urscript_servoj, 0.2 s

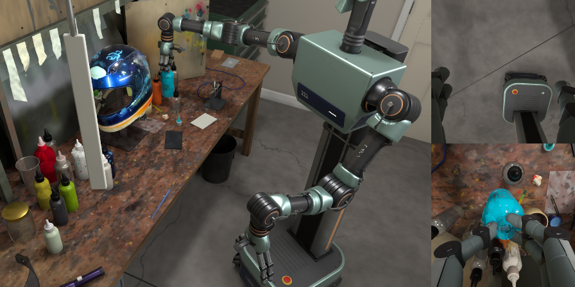R joints 16 76 41 69 -90 -83, 317 -802 970, 0 -1 -100, 81 59 0, 8, tips 0 -13 145, 12 12 147, -12 13 147. L joints 26 0 85 0 -111 90, 544 237 856, 0 0 -100, 0 -100 0, 126, tips 0 75 145, 12 -74 147, -12 -74 147. Torso joints 732. Camera 1066 715 1845, -46 -64 -62, -84 53 7
servoj([0.2797, 1.3279, 0.7177, 1.1992, -1.5715, -1.4495]) # right
rq_move(238) # right
set_thumb([0.000, -0.013, 0.145]) # right
set_index([0.012, 0.012, 0.147]) # right
set_middle([-0.012, 0.013, 0.147]) # right
servoj([0.4531, 0.0021, 1.4818, 0.0018, -1.9345, 1.5708]) # left
rq_move(0) # left
set_thumb([0.000, 0.075, 0.145]) # left
set_index([0.012, -0.074, 0.147]) # left
set_middle([-0.012, -0.074, 0.147]) # left
set_torso([0.732])

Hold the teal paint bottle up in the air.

servoj([0.2733, 1.4059, 0.7764, 1.2614, -1.6426, -1.4121]) # right
rq_move(255) # right
set_thumb([0.000, 0.007, 0.136]) # right
set_index([0.012, -0.003, 0.140]) # right
set_middle([-0.012, -0.003, 0.140]) # right
servoj([0.4531, 0.0022, 1.4808, 0.0019, -1.9337, 1.5708]) # left
